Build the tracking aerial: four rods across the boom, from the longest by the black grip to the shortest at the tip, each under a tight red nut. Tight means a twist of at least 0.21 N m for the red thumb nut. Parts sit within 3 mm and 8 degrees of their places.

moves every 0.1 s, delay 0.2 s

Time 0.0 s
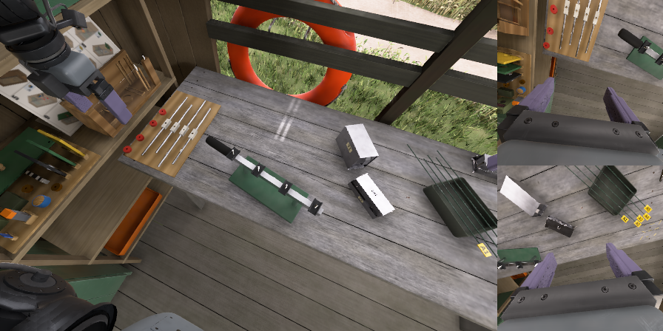C564 R625581282500600502587501451094e562505236 L424583321500600500595500469094e380508260

hold
R500498500 L500498500
R500493500e500493500 L500493500e500493500
R500487500e500486501 L500487500e500486500
R500481500e500481500 L500481501e500481500
R500477500e501479498 L500477500e501479499
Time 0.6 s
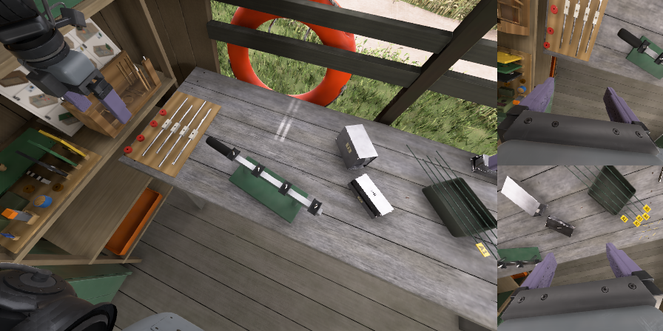C564 R625581282500600502587501451094e562505236 L424583321500600500595500469094e380508260

R500475500e501478498 L500475500e502478499
R500478500e501479499 L500477500e501479499
R500480500e500480500 L500480500e500480500
R500480500e500480500 L500480500e500480500
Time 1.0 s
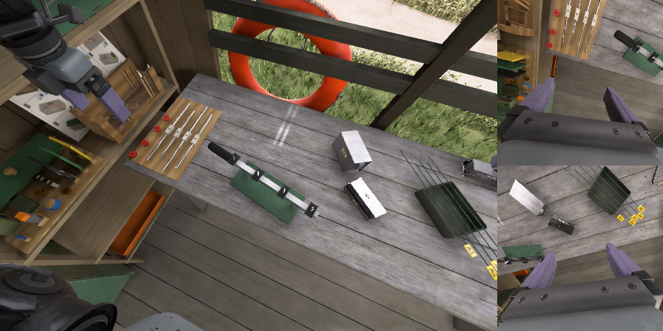C564 R625579282500600502587501451094e562504235 L424581321500600500595500468094e380507259

R500480500e500480500 L500480500e500480500
R500480500e500480500 L500480500e500480500
R500481500e500480501 L500481500e500480500
R500480500e500480500 L500480500e500480500
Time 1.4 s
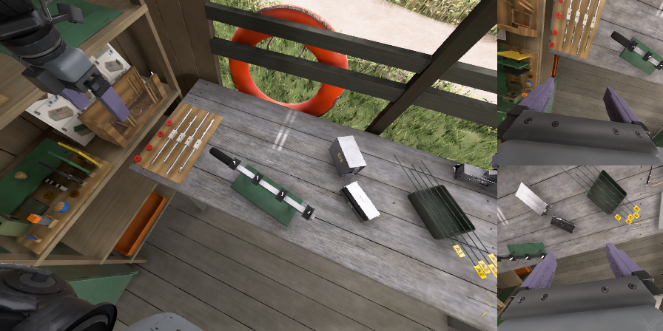C564 R625579282500600502587501451094e562504235 L424581321500600500595500469094e381507259

R500481500e500480500 L500481500e500481500
R500481500e500481500 L500481500e500480500
R500481500e500481501 L500481500e500481500
R500482500e500481501 L500482500e499481501
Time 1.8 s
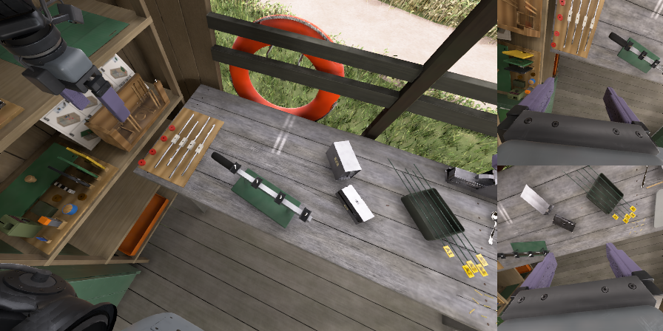C564 R625579282500600502587501451094e562505235 L424581321500600500595500469094e380508259

R500486500e499482503 L500486500e498483502
R500492500e499488503 L500492500e498489502
hold
hold
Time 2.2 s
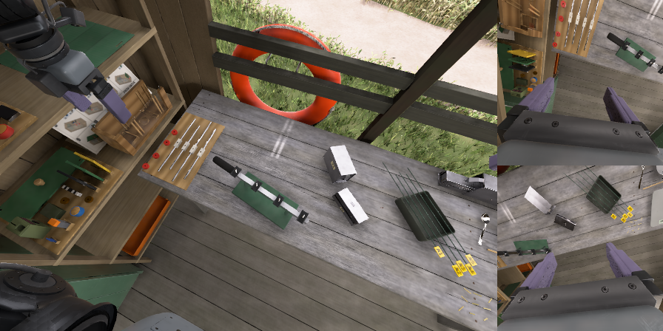C564 R625581282500600502587501451094e562505236 L424583321500600500595500468094e380508260

hold
hold
hold
B504500500
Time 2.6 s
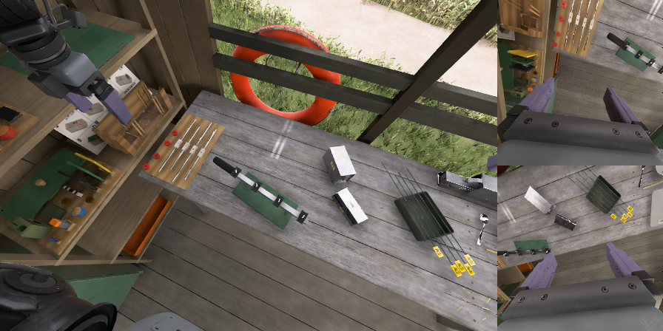C564 R625581282500600502587501451094e562505236 L424583321500600500595500469094e380508260

B515500500
B528500500
B535500500
L501499501 B531500500
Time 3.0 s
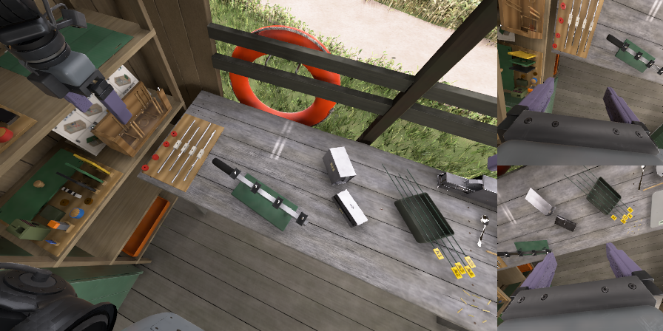C564 R625581282500600502587501451094e562505236 L424583321500600500595500469094e380508260

B517500500
hold
hold
hold
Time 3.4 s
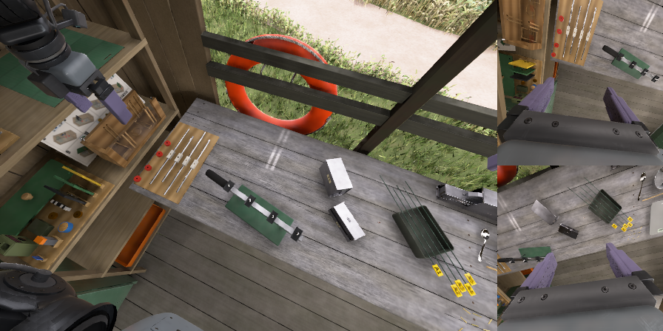C564 R625581282500600502587501451094e562505236 L424583321500600500595500469094e380508260

hold
hold
hold
L499500501
L496501502501499499500
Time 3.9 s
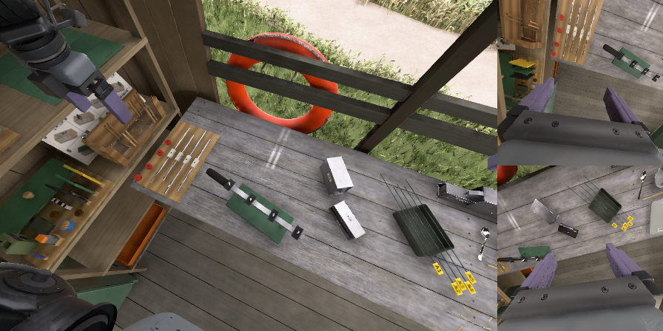C564 R625581282500600502587501451094e562505236 L424583321500600500595500469094e380508260

L491503503502498499500
L487505505502497498500
L483507508503496497500e487510493
L478509509504495496500e483513491
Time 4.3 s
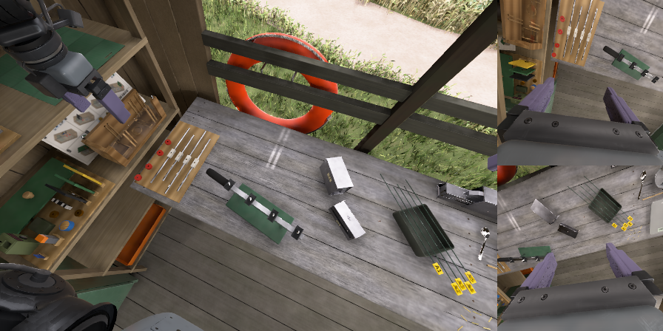C564 R625581282500600502587501451094e562505236 L421584322501600502596499470094e377511259

L475513509504495496500e480518491
L475517510505495495500e478523492
L475522511505495495500
L476527511505494495500
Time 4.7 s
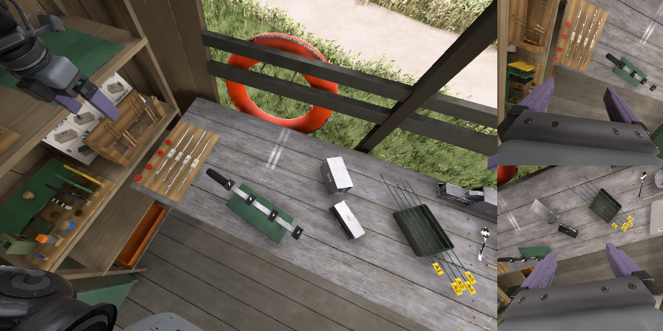C564 R625581282500600502587501451094e562505236 L413588326507600507597495477094e371516256

L478533511504495495500e479534496
L483537511504496495500e480538499
L489540511504497495500e483540502
L496542512504498496500e486540505
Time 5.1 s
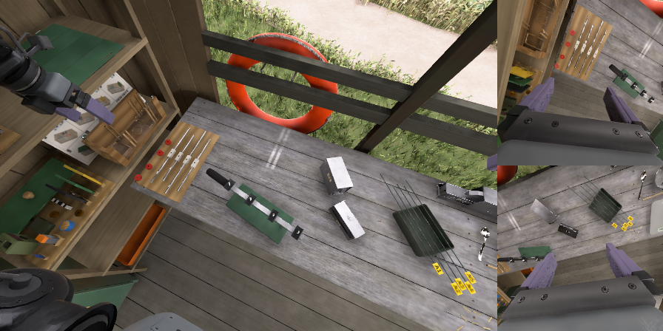C564 R625581282500600502587501451094e562505236 L401602331515598515598487484094e359533253

L503544512503499497500e490541510
L510545512503501498500e494539513
L517543513503502499500e498537517
L522540513503503500500e502533520
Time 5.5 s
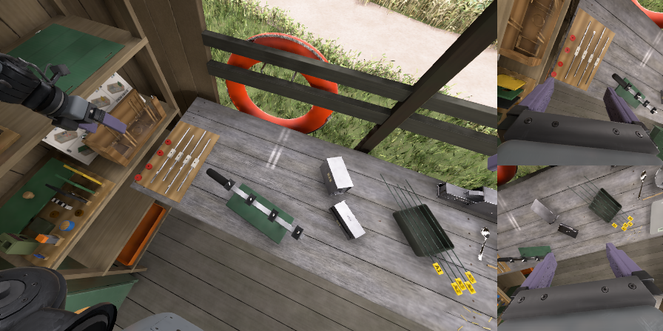C564 R625581282500600502587501451094e562505236 L400618336520596520597482486094e354547255

L525537513503505501500e504528521
L527533512503506502500e508524523
L528528512504506503500e510520524
L526524511504506504500e511517522
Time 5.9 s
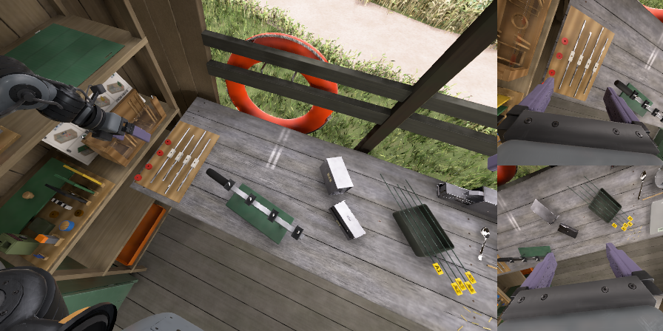C564 R625581282500600502587501451094e562505236 L410638342522595523596483479094e356564267

L525519511504506504500e511514521
Re499499501 L523515511504506505500e512509520
L520512509504506505500e511506518
L518508510505506505500e511503517
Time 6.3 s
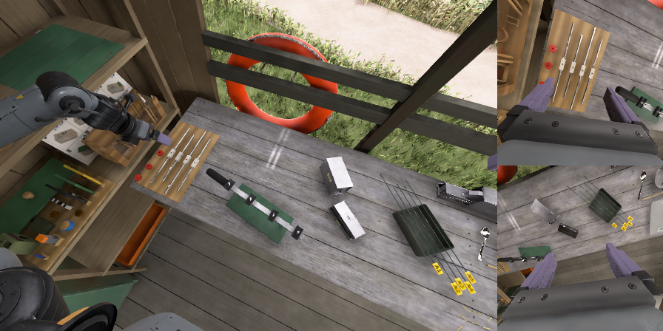C564 R625582282500600502587501451094e562505236 L421649347519595526595490469094e361571276

L514506508504504504500e508502513
L509504505502503503500e507501510
L506503503501502502500e505500507
L504501502501501501500
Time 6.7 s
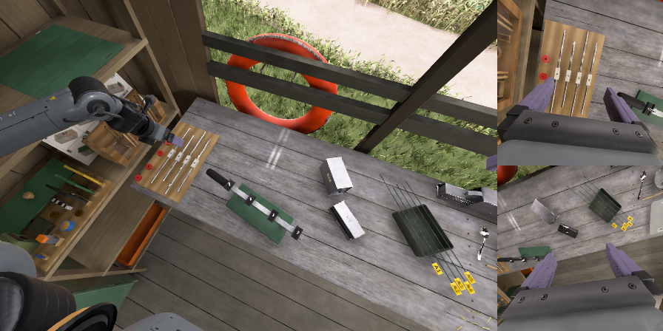C564 R625581282500600502587501451094e562505236 L428652351515594531593498462094e365572282

hold
hold
hold
R508500496 L500512500500500500460
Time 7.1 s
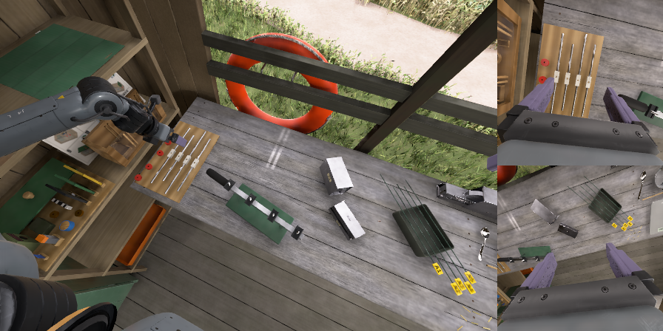C564 R625581282500600502587501451094e562505236 L430653352514594531592500461094e366572283

R518500492 L500525500500500500460
R530500487 L500539500500500500460
R538500483 L500548500
R542500481 L500552500501500500460
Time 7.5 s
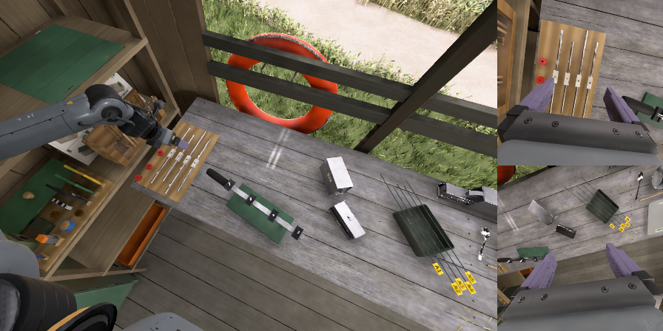C564 R631581280500600502587501451094e565505236 L430660352514594531592500461094e367573284

R543500481 L500549500501500500460
R541501482 L499536500501500500468
R537501483 L499523500e505505505
R527500488 L499511500
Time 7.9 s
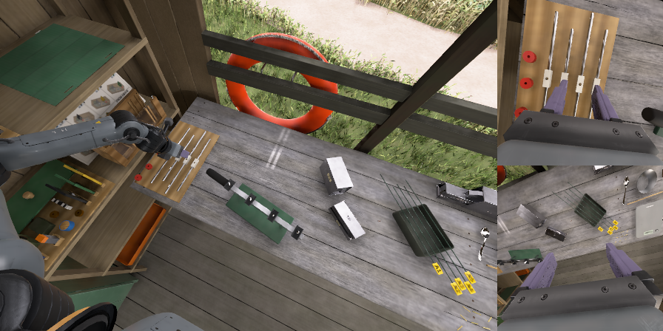C564 R651581271500600502587501451094e584509230 L430683352513594532592500460033e371581288

R516500493
R507500498
hold
R500500500
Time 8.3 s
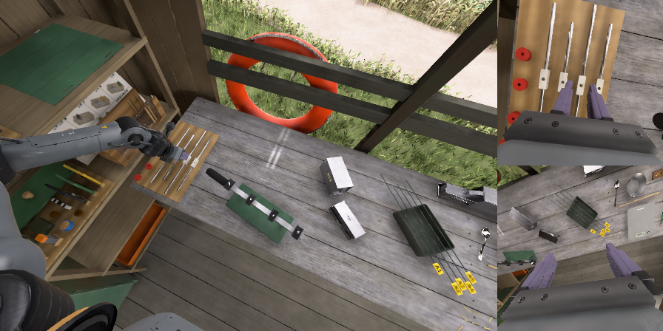C564 R660581267500600502587501451094e591512226 L429685352513594532592500461030e372581288

hold
hold
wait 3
L503512502
L505523503499501500500
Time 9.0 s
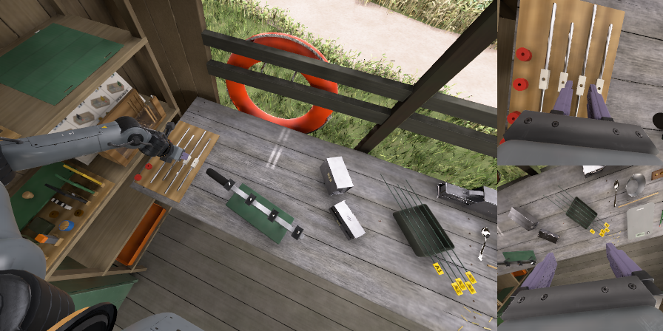C564 R660581267500600502587501451094e591512226 L429685352513594532592500461030e372581288

L504524501
L501517501
R500500500 L499510500
hold
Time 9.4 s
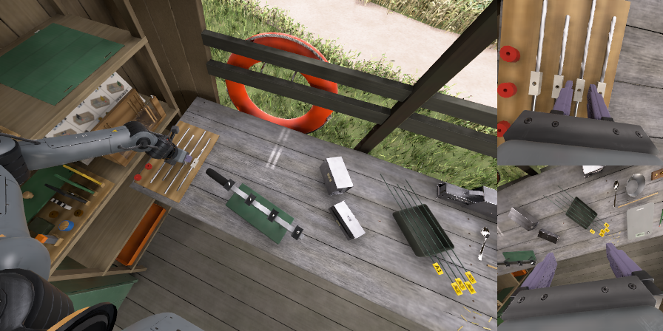C564 R660581267500600502587501451094e591512226 L431695353513594531592500460030e376585291

hold
L499499500500500500470
hold
L500500500
hold
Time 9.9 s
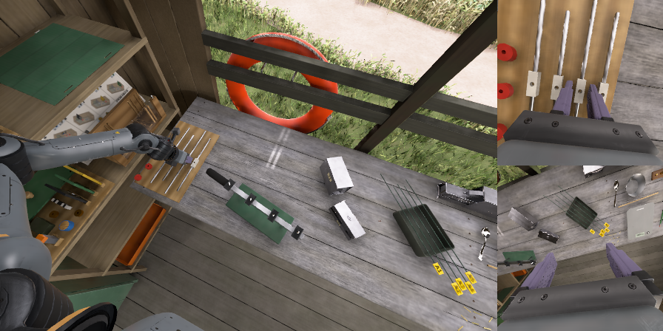C564 R660581267500600502587501451094e591512226 L431695353514594531592500460030e376585291

hold
hold
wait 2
L500491500
L500480500
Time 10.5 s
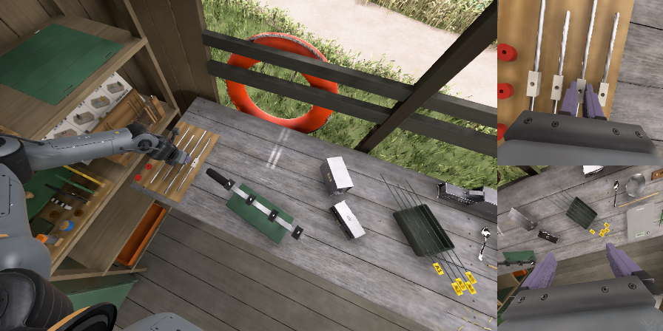C564 R660581267500600502587501451094e591512226 L431695353514594531592500460016e376585291

L501469500
L503462497
L508457492
L514457487500502500500
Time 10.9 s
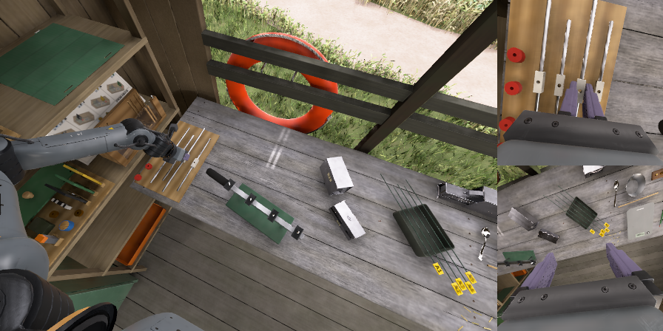C564 R660581267500600502587501451094e592512226 L431685352514594531592500460016e372580289

L522462480500503500500
L529470473500504500500
L533480469500506500500
L536488466499506500500
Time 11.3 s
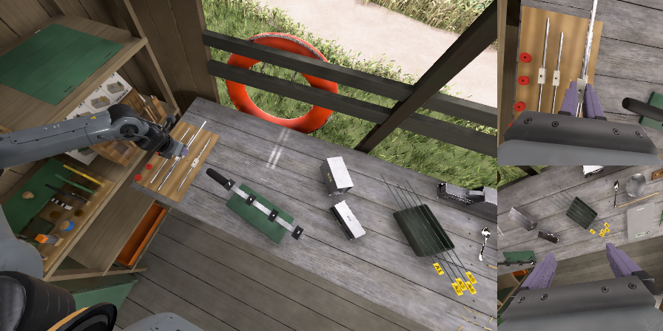C564 R660581267500600502587501451094e592512226 L439667345515594531590500457016e370576287

L537494465499506500500e514501514
L538498465500506500500e517502517
L538500465500506500500
L537501464500506500500
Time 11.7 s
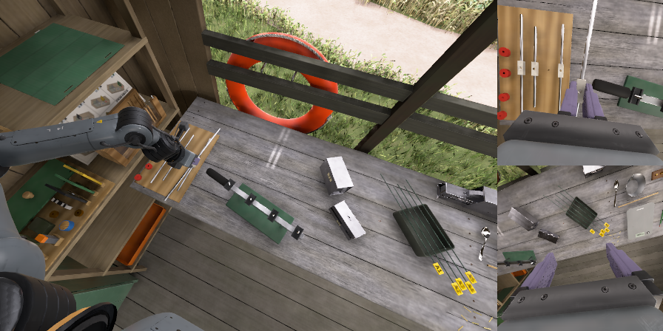C564 R660581267500600502587501451094e591512226 L454663330517594530586500449016e375577292

L536501465500505500500
L535501466500504500500
L528503473
L519505481
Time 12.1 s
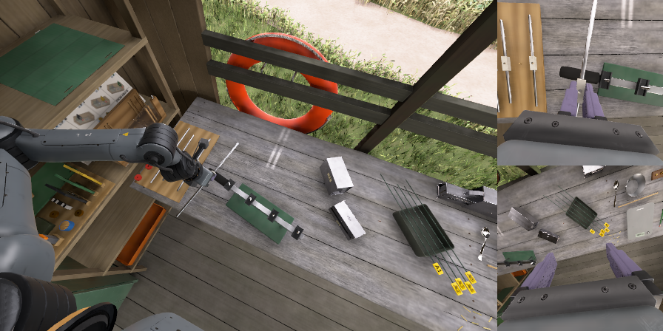C564 R660581267500600502587501451094e591512226 L471663315520594529582500442016e388581301

L509504491499500500500
L503501497
hold
hold
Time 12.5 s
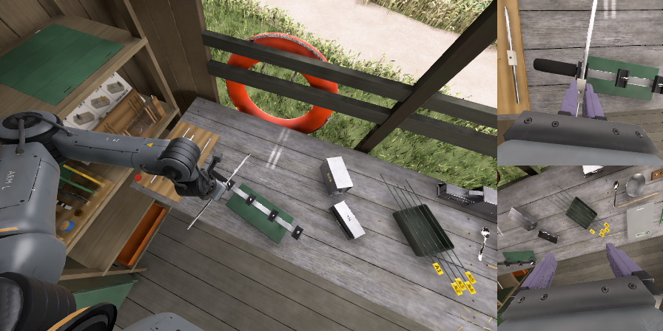C564 R660581267500600502587501451094e591512226 L478665308520594528581500441016e394584305

hold
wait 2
L506500509e507497503
L513501517e512498506
L514500518500499500500e512500506
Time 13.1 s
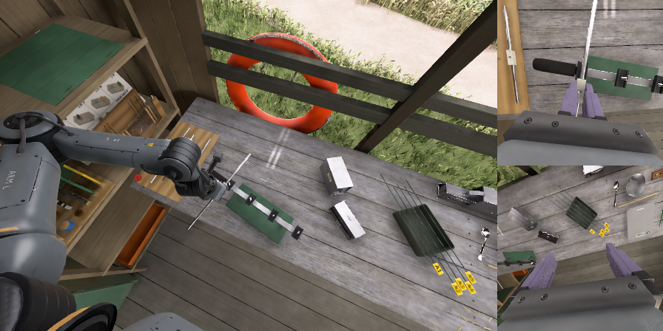C564 R660581267500600502587501451094e591512226 L478665308520594528581500441016e394584305

L511501514e509499505
L505504508e504501502
L501506503
L500506499
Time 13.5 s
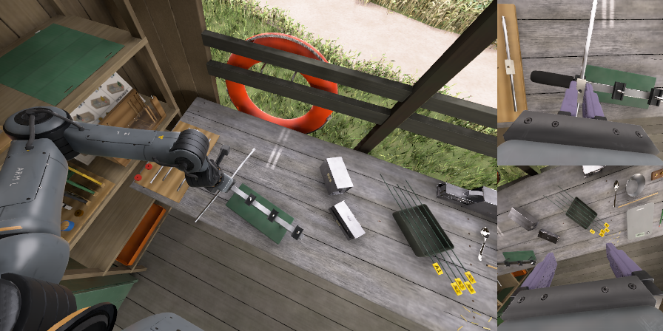C564 R660581267500600502587501451094e591512226 L483665315520594528582500442016e399583307

L499505499
L500507500
L500508500
hold
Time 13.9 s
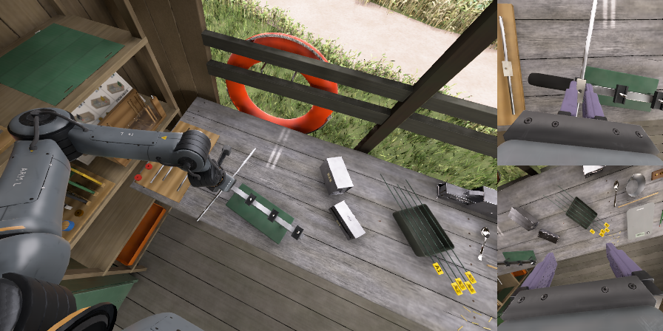C564 R660581267500600502587501451094e591512226 L483668315520594528581500442016e399585307

hold
hold
L500505500
L500511500
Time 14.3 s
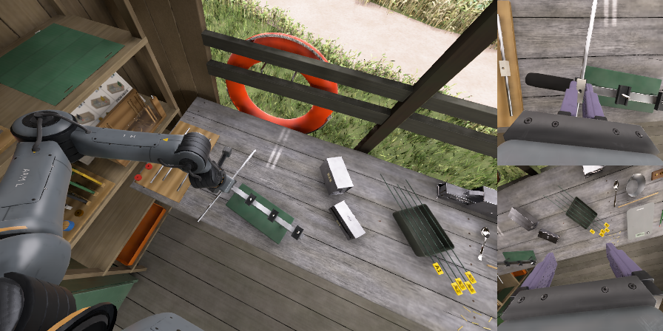C564 R660581267500600502587501451094e591512226 L483670315520594528581500442016e399585307

L500511500
L500507500
L500503500
L500501500
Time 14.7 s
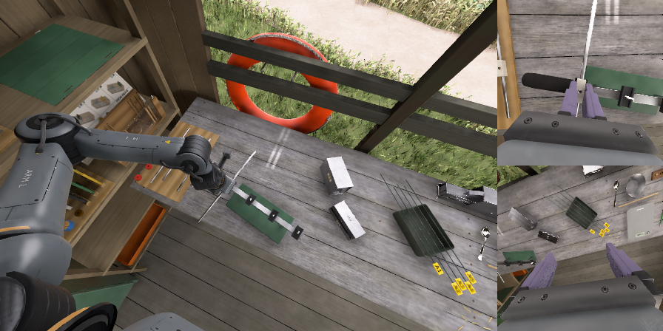C564 R660581267500600502587501451094e591512226 L483673315520594528581500442016e399588306

hold
hold
L499501500500500500513
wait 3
L500500500
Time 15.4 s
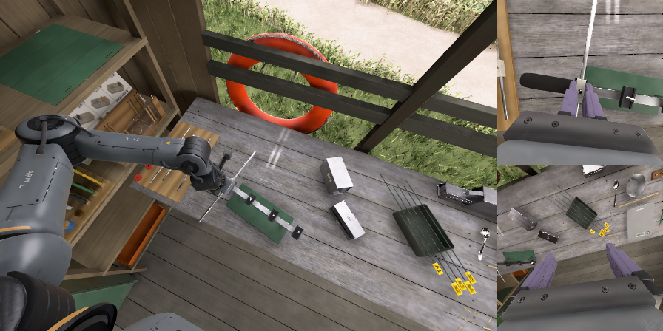C564 R660581267500600502587501451094e591512226 L483674315520594528581500442016e399588306

hold
L501494500
L499483501
L491476506
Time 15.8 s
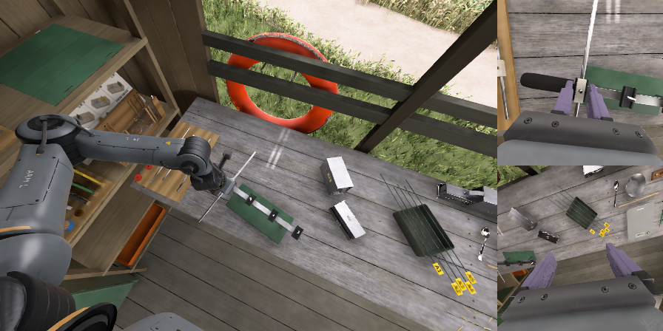C564 R660581267500600502587501451094e591512226 L483674315520594528581500442029e399587306

L477478515501498502500
L464485523501497503500
L457494527501497504500
L453498529502496505500
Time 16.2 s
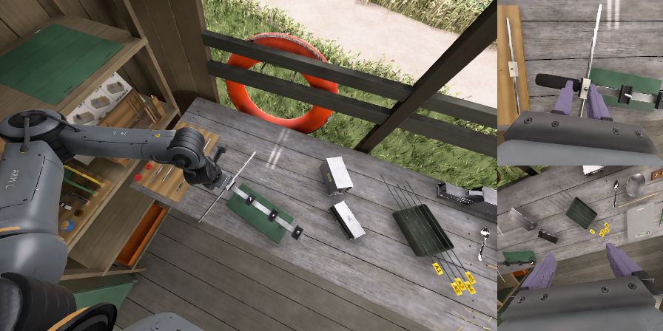C564 R660581267500600502587501451094e591512226 L478665318518594529582501443029e395583305

L453499530502495505500
L453500530502495505500e478490484
L454501530502495505500e482490486
L454500530502495504500
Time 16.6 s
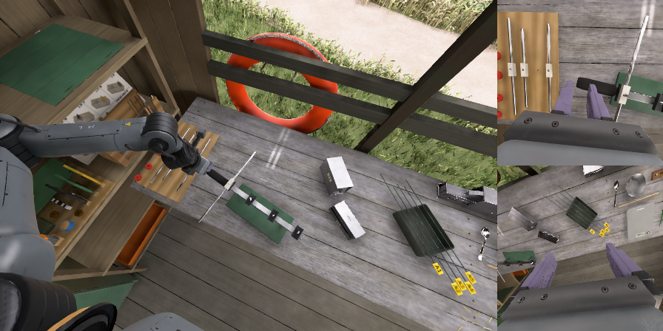C564 R660581267500600502587501451094e591512226 L456664332509594532586509449029e379578296

L454501529502496503500
L454503529501496502500
L455506529500496500500
L456512528500497498500
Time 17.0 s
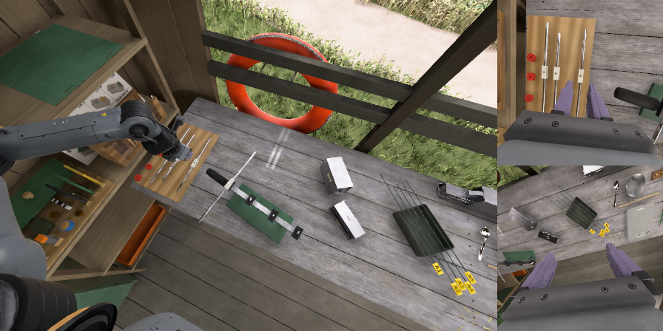C564 R660581267500600502587501451094e591512226 L438664344502594534588515454029e373576291

L458519526500497496500
L466527522500498493500
L475537517499499492500
L486540510499499493500
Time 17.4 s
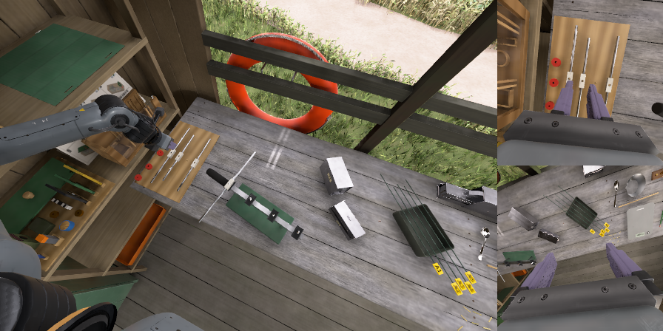C564 R660581267500600502587501451094e591512226 L417671358504594534591511459029e367576284

L496534503499499494500
L501523499500500496500
L502510499
L500502500500500499500
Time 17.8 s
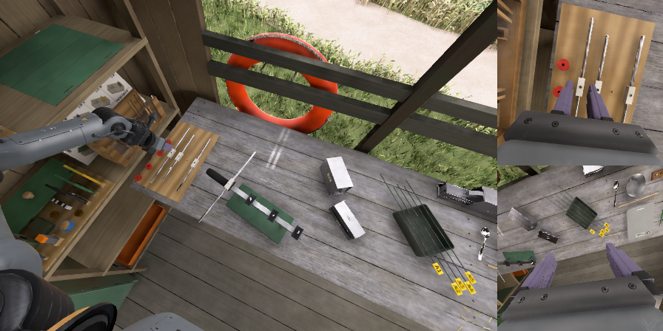C564 R660581267500600502587501451094e591512226 L411686361513594532592501460029e369580286

hold
hold
L501500500
hold
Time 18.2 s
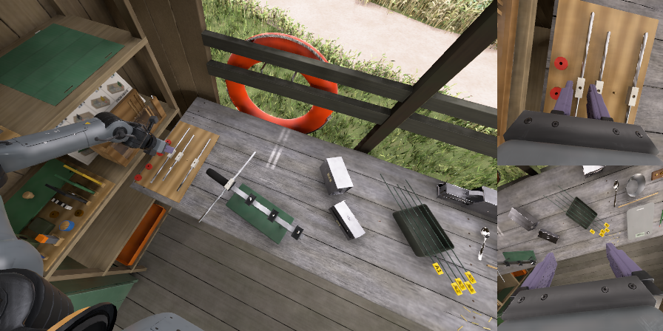C564 R660581267500600502587501451094e591512226 L411687361514594532592500460029e369580286

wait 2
L501510500
L501519500
L502519499
L500514500e506503506
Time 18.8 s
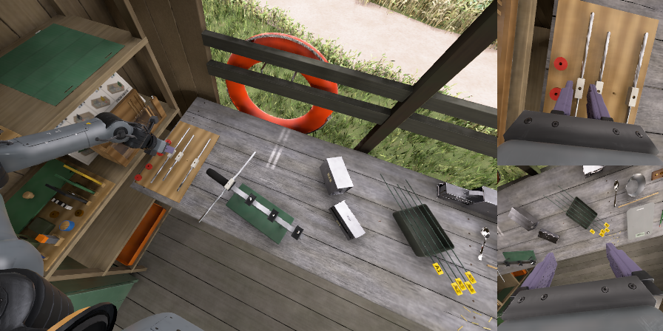C564 R660581267500600502587501451094e591512226 L411690361514594532592500460029e371582287

L500508500
hold
hold
L499500500500500500471
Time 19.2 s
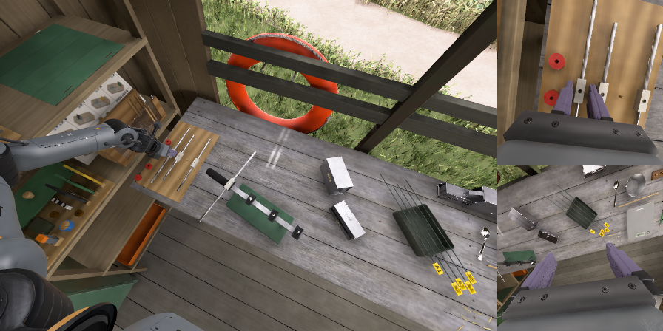C564 R660581267500600502587501451094e591512226 L412695361514594532592500460029e372583288

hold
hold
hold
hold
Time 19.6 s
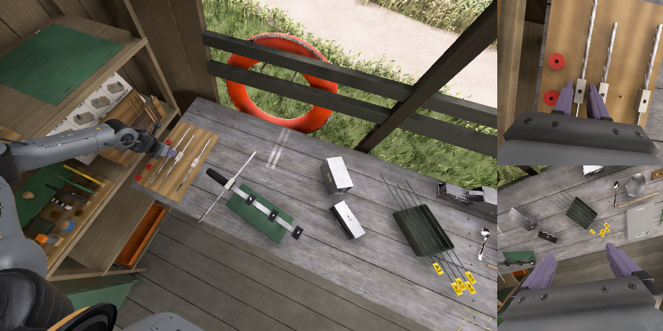C564 R660581267500600502587501451094e591512226 L412695361514594532592500460021e372583288

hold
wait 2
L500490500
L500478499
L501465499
